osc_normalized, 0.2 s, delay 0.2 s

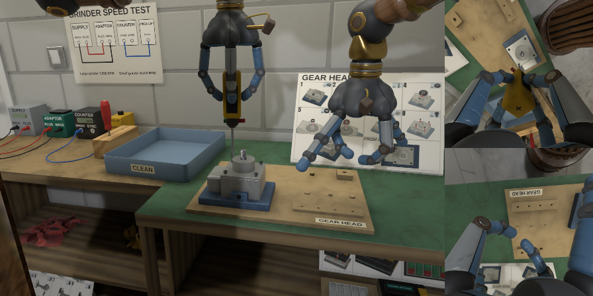R 582 -317 984, 0 0 -100, 64 77 0, 19, tips 0 -19 163, 146 0 157, 0 19 163, -146 0 157. L 564 -36 1123, 0 0 -100, -93 -38 0, 36, tips 0 27 178, 27 0 179, 0 -28 177, -28 0 178. Base. Camera -123 -333 1251, 85 41 -33, 42 -91 -4

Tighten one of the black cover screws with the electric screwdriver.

[0.000, 0.000, 0.000, 0.000, 0.000, 0.000, 0.81, 0.000, 0.000, 0.000, 0.000, 0.000, 0.000, 0.000, 0.000, 0.000, 0.000, 0.000, 0.000, -0.003, 0.001, 0.037, 0.002, 0.002, -0.102, 0.79, 0.000, 0.000, 0.000, 0.000, 0.000, 0.000, 0.000, 0.000, 0.000, 0.000, 0.000, 0.000, 0.000, 0.000, 0.000]
